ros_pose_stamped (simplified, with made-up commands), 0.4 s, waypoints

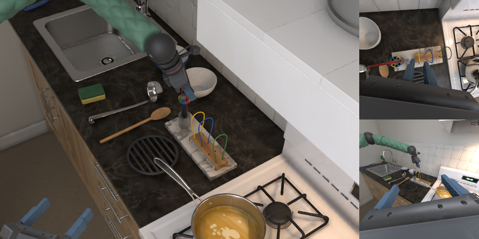R 651 -322 400, 48 87 -10, 85 -44 28, 110. L 948 216 229, 44 3 -90, 14 -99 3, 22. Camera 872 -853 1192, 3 70 -71, 100 -4 -1
right_pose: {position: {x: 0.6507, y: -0.3224, z: 0.4004}, orientation: {x: -0.580, y: -0.463, z: -0.621, w: 0.254}}
right_gripper: {position: 0.1100}
left_pose: {position: {x: 0.9482, y: 0.2161, z: 0.2294}, orientation: {x: 0.972, y: 0.072, z: 0.224, w: 0.001}}
left_gripper: {position: 0.0223}

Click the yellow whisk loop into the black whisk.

right_pose: {position: {x: 0.6507, y: -0.3224, z: 0.4004}, orientation: {x: -0.580, y: -0.462, z: -0.621, w: 0.253}}
left_pose: {position: {x: 0.9573, y: 0.2069, z: 0.1886}, orientation: {x: 0.945, y: 0.237, z: 0.221, w: -0.034}}
